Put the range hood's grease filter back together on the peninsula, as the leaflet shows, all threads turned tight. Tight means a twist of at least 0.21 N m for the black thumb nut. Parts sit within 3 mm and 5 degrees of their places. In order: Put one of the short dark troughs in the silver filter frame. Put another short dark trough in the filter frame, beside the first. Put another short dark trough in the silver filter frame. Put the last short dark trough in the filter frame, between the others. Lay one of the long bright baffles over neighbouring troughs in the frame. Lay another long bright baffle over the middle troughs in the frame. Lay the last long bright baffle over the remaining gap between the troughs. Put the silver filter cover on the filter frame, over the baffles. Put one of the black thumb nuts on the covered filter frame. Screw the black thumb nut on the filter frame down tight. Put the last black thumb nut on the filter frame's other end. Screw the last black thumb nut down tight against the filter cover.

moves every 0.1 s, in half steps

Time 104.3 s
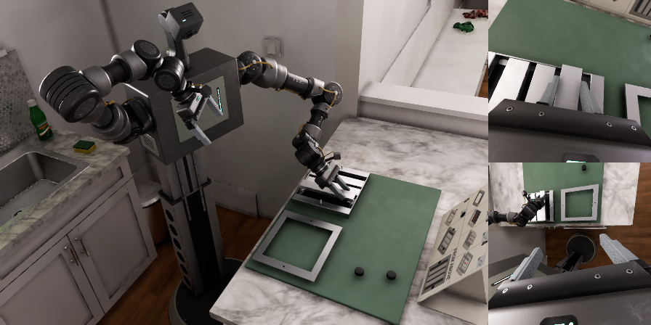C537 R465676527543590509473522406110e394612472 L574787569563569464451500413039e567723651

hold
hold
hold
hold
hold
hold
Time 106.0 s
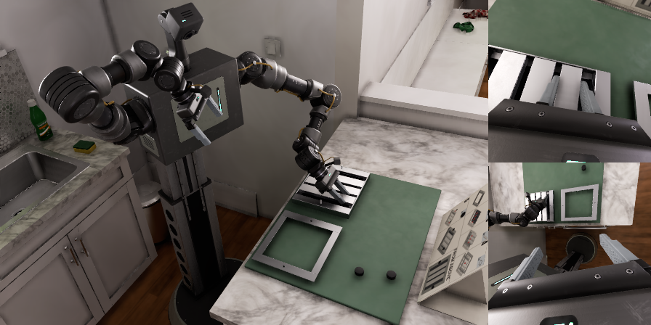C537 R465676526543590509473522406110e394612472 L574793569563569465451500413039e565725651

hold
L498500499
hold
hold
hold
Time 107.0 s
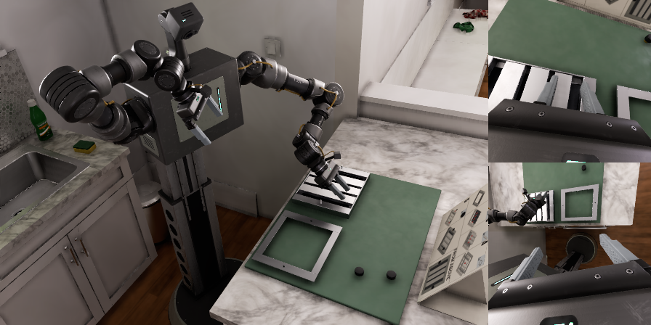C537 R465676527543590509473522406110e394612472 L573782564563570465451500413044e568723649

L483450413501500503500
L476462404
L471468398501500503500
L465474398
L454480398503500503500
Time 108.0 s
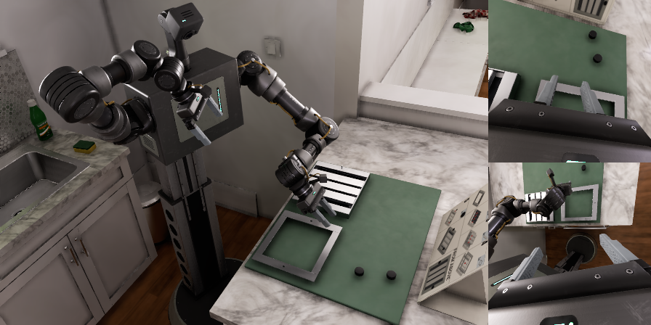C537 R465676526543590509473522406110e394612472 L550771516559574468452501413044e555737602

L416496427501500504500
L411500435501502504500
L405502444501502504500e446500421
L401504451501500503500e441496421
L399508455501500503500e437498428
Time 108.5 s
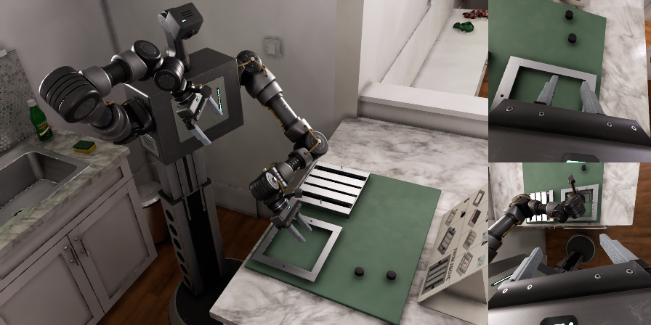C537 R465676526543590509473522406110e394612472 L527771501557576469451500413044e542737581

L397512460502500505500e432502437
L399516467
L408522477
L429530485
L458532493501500503500
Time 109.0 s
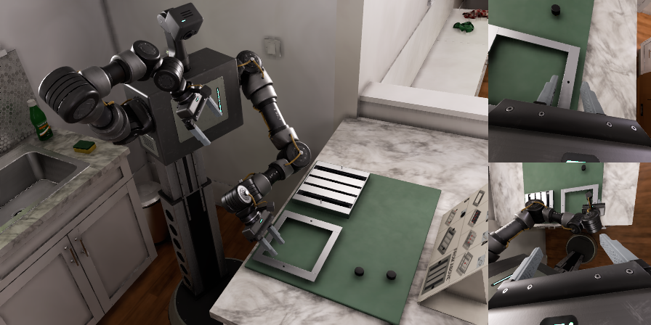C537 R464676526543590509473522406110e394612472 L505777494556577469451501413044e525738568

L484532498
L500522500
L502512501
L500504500
hold
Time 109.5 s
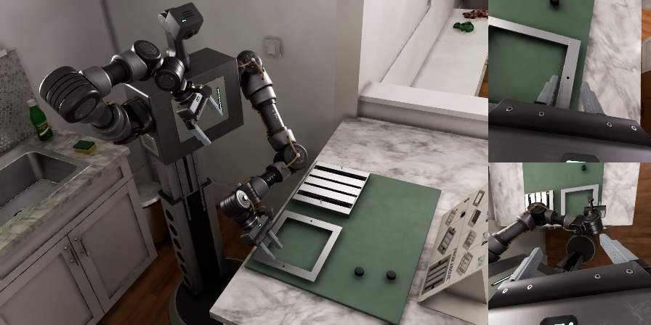C537 R465676526543590509473522406110e394612472 L504781494555578470451500413044e522741569

hold
L500500500
hold
hold
L510514495
L521530490500502500500
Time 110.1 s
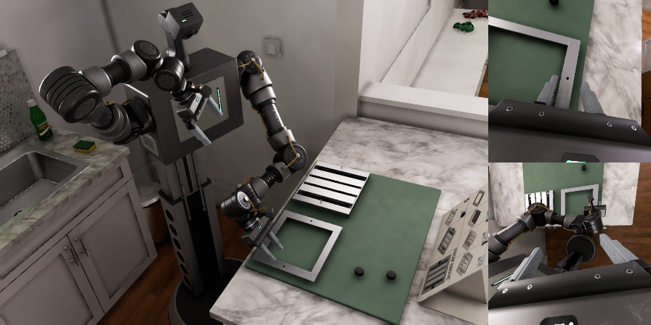C537 R465676526543590509473522406110e394612472 L505783494555578470451500413044e522741569

L528544489
L528548487
L523546489498500499500
L514534492
L505522498
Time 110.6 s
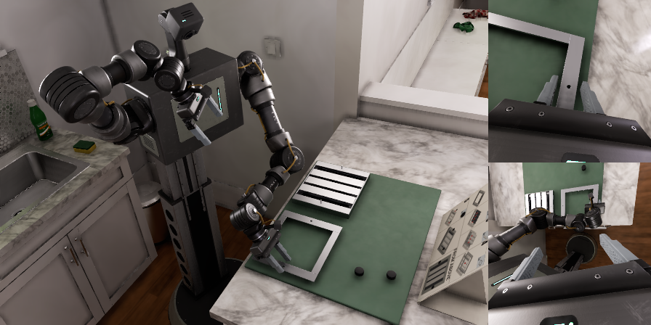C537 R465676526543590509473522406110e394612472 L511793491555578469451500413044e519746573

L501510498
hold
hold
hold
L502500501500500500460
L502500501500500500460
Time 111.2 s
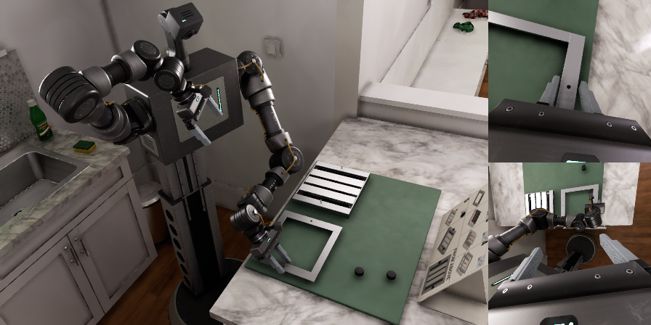C537 R465676526543590509473522406110e394612472 L511794491555577469451500413032e519746573

L500500500500500500461
hold
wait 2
L500486500
L500470500
L502450501
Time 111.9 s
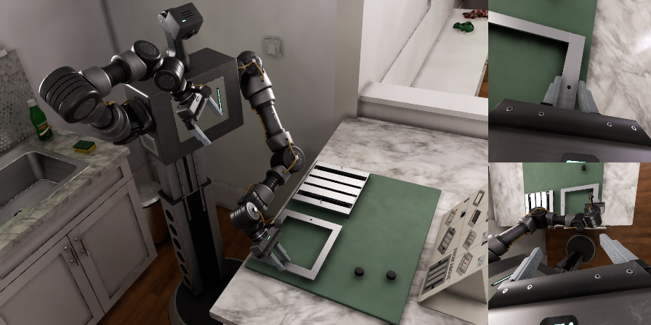C537 R465676526543590509473522406110e394612472 L511790491555578468451499413032e520745573

L505438504
L526436511
L548440520
L566454528
L575464534
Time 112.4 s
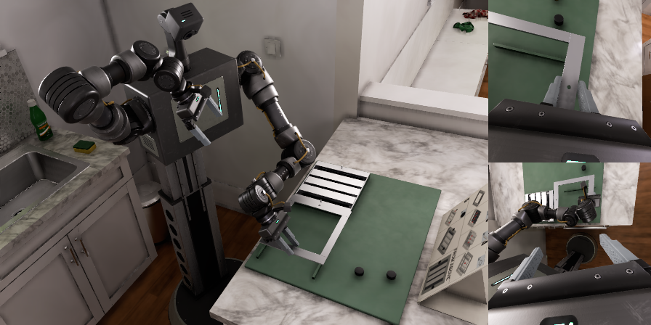C537 R465676526543590509473522406110e394612472 L521777495554578468450499413032e530742575

L577474541
L573478544
L569482549e550496550
L568484553e547494553
L564486558e545496559
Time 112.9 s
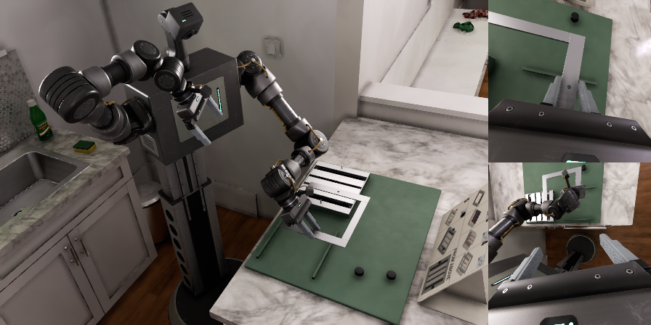C537 R465676526543590509473522406110e394612472 L539772507554578468450499413032e543741589

L560488562e541498564
L554492567e539498568
L552492572e537496573
L545496576e535496574
L539496580e533492578
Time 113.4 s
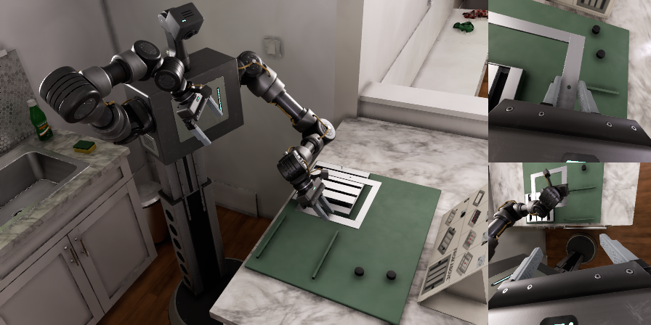C537 R465676526543590509473522406110e394612472 L552770525554578468450499413032e553741608

L529500583e529488577
L524498585e528482581
L517502587e526480580
L513504586e526476580
L508508588e524470581
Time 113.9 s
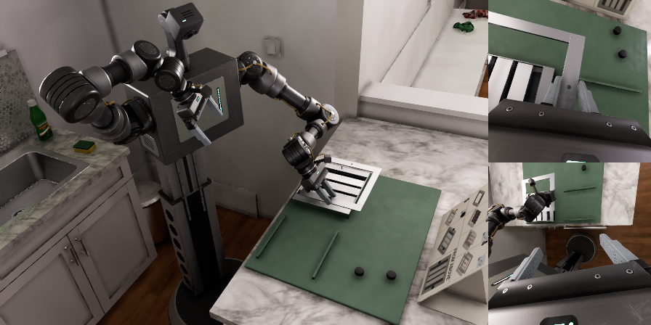C537 R465676526543590509473522406110e394612472 L557771546555577468451499413032e560738629

L502508588e522464580
L496512588e521460578
L494518585e518458573
L493528566e512466553
L495536543e507476532
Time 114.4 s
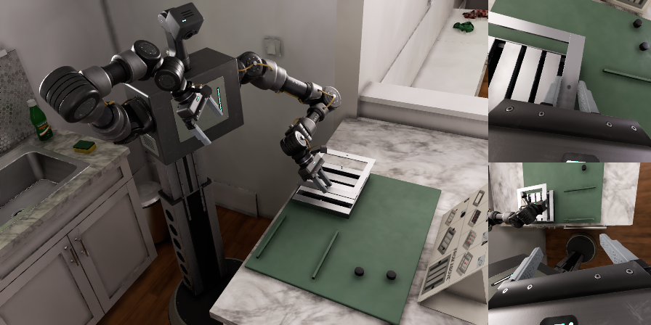C537 R465676527543590509473522406110e394612472 L556776566555577468451499413032e564728648

L497536520
L498528506
L498518499
L498508499
L499502502
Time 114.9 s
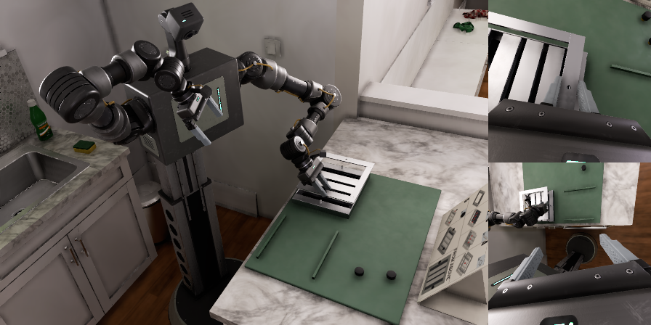C537 R465676526543590509473522406110e394612472 L556781567555578468451499413032e565727650

hold
L499498502503500499500
L500498500
hold
hold
hold
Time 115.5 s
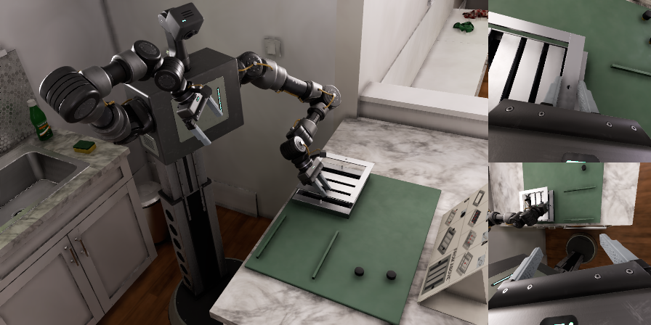C537 R465676526543590509473522406110e394612472 L556782567554578469451499413032e565727650

L495500496503500497500
L490502492
L484506486
L481510482503500499500
L483512483
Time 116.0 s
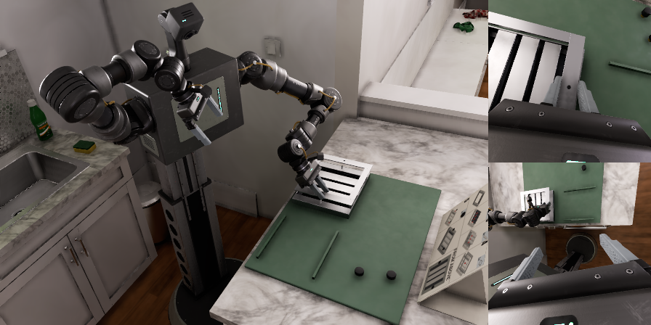C537 R465676526543590509473522406110e394612472 L553783564555577469451500413032e565728645

L487510489
L493508495503500499500
L496506501
L499506502
L500506500
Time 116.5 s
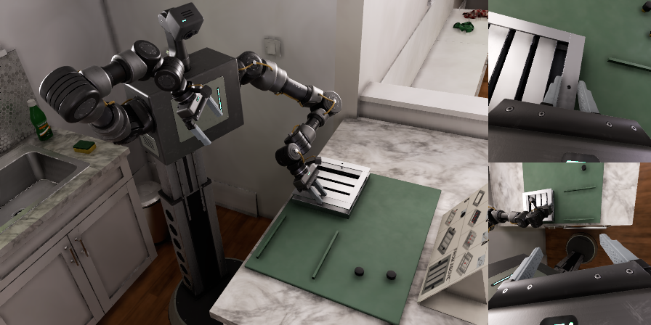C537 R465676527543590509473522406110e394612472 L552785563555578470451501413032e564730642

L500506500
L497506501
L499506502
L499506502
L500506500
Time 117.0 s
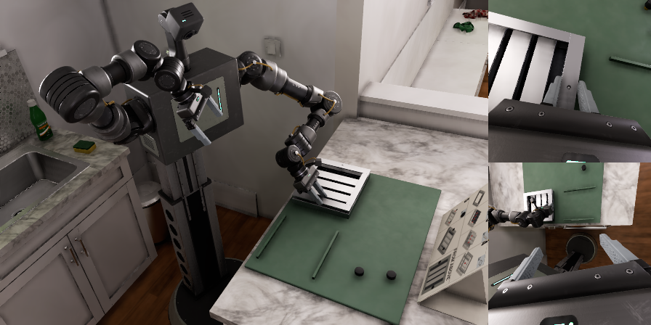C537 R465676526543590509473522406110e394612472 L552788563555578470451501413032e565730642

L500504500
L500504500
hold
hold
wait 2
L499502502
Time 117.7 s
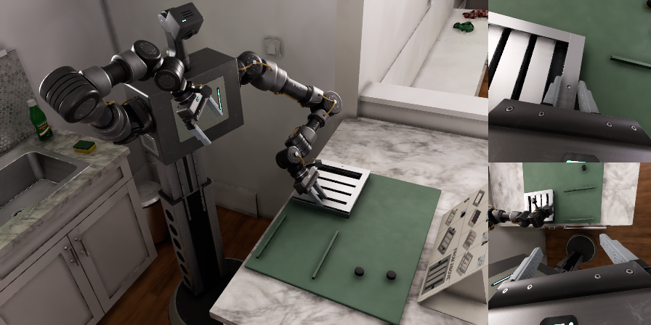C537 R465676526543590509473522406110e394612472 L552789563555578470451501413032e565730642

L499504502
L500506500
L498506499
hold
L499502502500500500510
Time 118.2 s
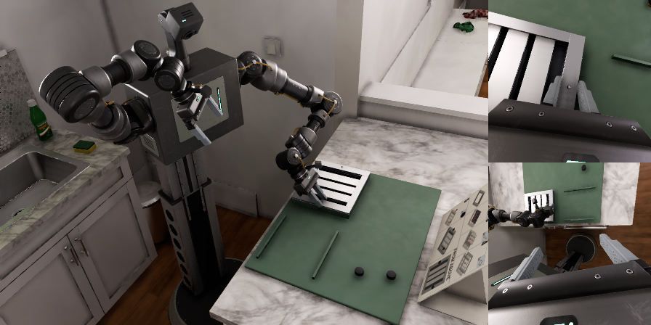C537 R465676526543590509473522406110e394612472 L552790563555578470451501413032e565730641

L499502502500500500509
L499500502501500498500
hold
hold
hold
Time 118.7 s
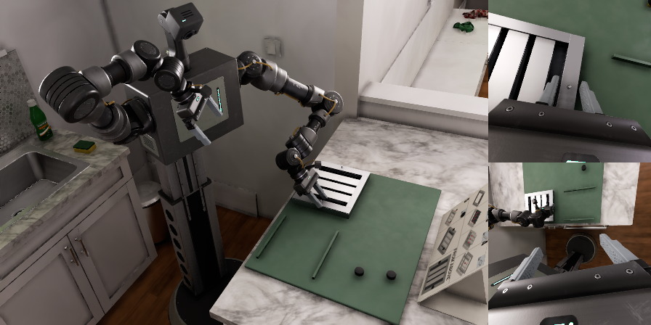C537 R465676526543590509473522406110e394612472 L552790563556577470451501413041e566729640

hold
hold
L500490500
L500478500
L500462500
L500456500500500500506
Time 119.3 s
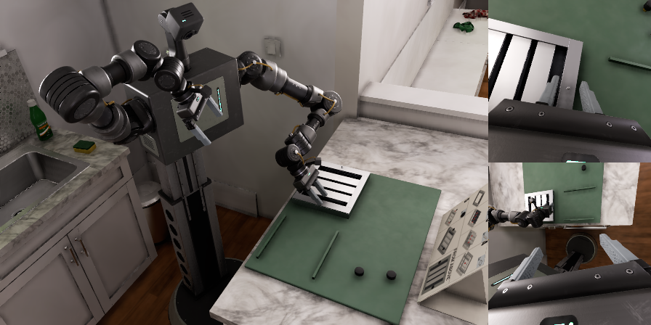C537 R465676526543590509473522406110e394612472 L552785563556577470451501413041e565729642

L500460500
L500470500
L500484500
hold
hold
hold
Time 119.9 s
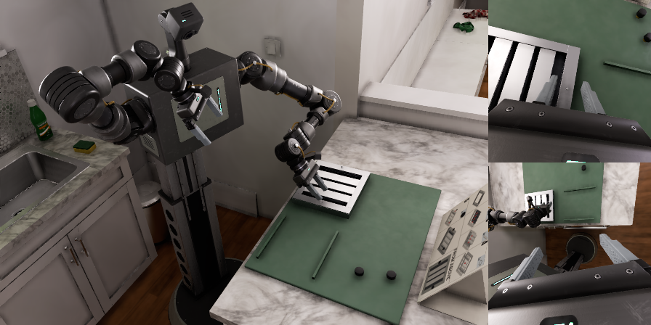C537 R465676526543590509473522406110e394612472 L552780563556577470451501413047e564730643

hold
B500500497
B500500490
B500500479
L499498497 B500500467
B500500455
